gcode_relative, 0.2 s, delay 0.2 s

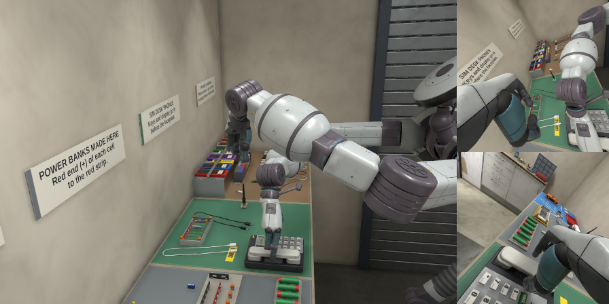R 692 254 70, 1 -1 -100, 0 100 -1, 35, tips 22 20 153, 22 96 155, 8 54 92. L 800 248 383, 0 0 -100, -50 87 0, 10, tips 24 -37 133, 26 -80 136, 9 -55 93. Base. Camera 599 1330 773, 20 -93 -31, -98 -20 -4

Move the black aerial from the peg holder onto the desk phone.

T1 G91 G1 X-0.1 Y0.1 Z6.6 A0.0 B0.0 C0.0 S35.3
